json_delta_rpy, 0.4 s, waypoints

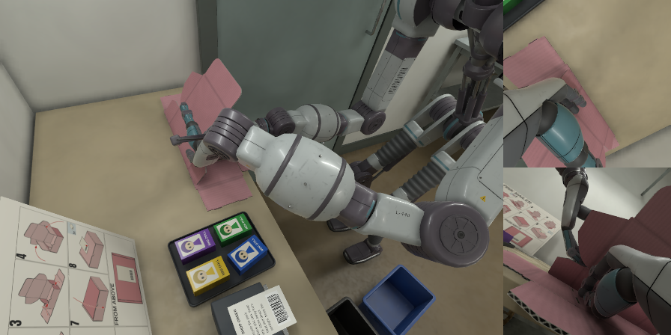R 785 -68 812, 78 10 -61, 61 8 79, 0, tips 20 63 147, 33 68 155, 5 66 154. L 855 -37 945, 22 -97 -14, 3 -14 99, 119, tips 22 14 152, 30 -130 153, 5 -127 155. Base. Camera 892 565 1474, -24 -62 -75, -96 28 7

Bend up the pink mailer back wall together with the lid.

{"right": {"position": {"x": -0.6, "y": -0.1, "z": -6.4}, "rotation": {"roll": -0.1, "pitch": 0.4, "yaw": 0.0}, "thumb": {"thumb_x": 1.0, "thumb_y": -8.3, "thumb_z": 3.9}, "index": {"index_x": -1.7, "index_y": -4.9, "index_z": -0.9}, "middle": {"middle_x": 0.9, "middle_y": -0.2, "middle_z": -0.2}}, "left": {"position": {"x": -0.7, "y": -3.9, "z": -10.2}, "rotation": {"roll": 2.5, "pitch": 0.7, "yaw": -0.4}, "thumb": {"thumb_x": 0.1, "thumb_y": -0.1, "thumb_z": 0.2}, "index": {"index_x": 0.3, "index_y": 0.0, "index_z": 0.7}, "middle": {"middle_x": 0.4, "middle_y": -7.3, "middle_z": -1.5}}, "base": {"forward": 0.0, "left": -0.1, "turn_left": 0.0}}
